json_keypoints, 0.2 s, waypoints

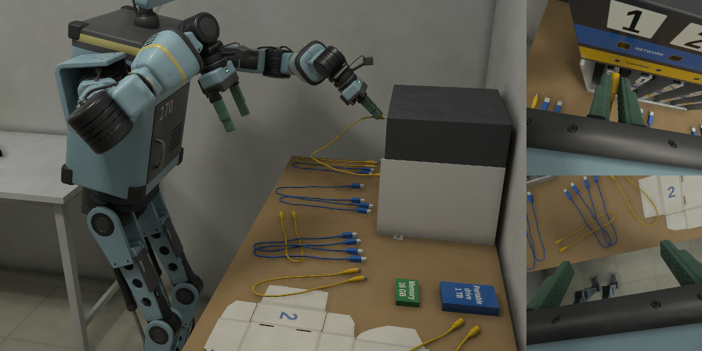R 372 -300 1215, 39 0 -92, 0 -100 0, 110. L 661 177 1098, 71 0 -71, 0 -100 0, 11. Base. Camera 750 -1577 1632, -22 89 -39, 97 24 -2
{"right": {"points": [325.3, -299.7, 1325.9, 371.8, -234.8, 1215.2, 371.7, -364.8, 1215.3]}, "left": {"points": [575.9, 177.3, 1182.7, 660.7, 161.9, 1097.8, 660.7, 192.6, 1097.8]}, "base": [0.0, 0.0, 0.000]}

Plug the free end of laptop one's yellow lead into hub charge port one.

{"right": {"points": [325.3, -299.6, 1325.7, 371.8, -234.8, 1214.9, 371.7, -364.8, 1215.1]}, "left": {"points": [580.5, 178.8, 1182.7, 665.2, 168.1, 1097.8, 665.4, 188.1, 1097.8]}, "base": [0.1, 0.0, 0.000]}
